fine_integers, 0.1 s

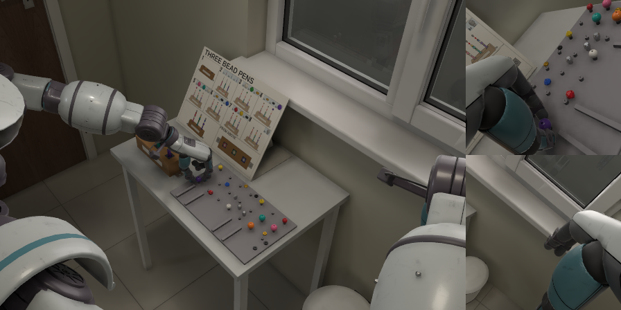R 594 -582 1175, -1 0 -100, 100 0 -1, 119, tips 21 -14 152, 30 130 154, 6 130 155. L 745 135 753, 3 -2 -100, -75 66 -4, 5, tips 22 -40 154, 24 -77 155, 9 -54 93. Base. Camera -16 -640 1823, 57 47 -67, 64 -77 0
59412,-58231,117536,-22169,-22169,82,11900,2127,-1355,15192,2995,12957,15361,573,13025,15452,74535,13476,75254,-12794,28519,-530,509,2163,-4013,15363,2354,-7732,15516,862,-5393,9305,0,0,0

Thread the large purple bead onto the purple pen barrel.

59394,-58241,117546,-22168,-22169,82,11900,2124,-1353,15192,2996,12954,15362,572,13023,15453,74536,13484,75237,-12795,28520,-528,0,2159,-4502,15210,2401,-7243,15362,862,-5393,9055,-7,-3,0
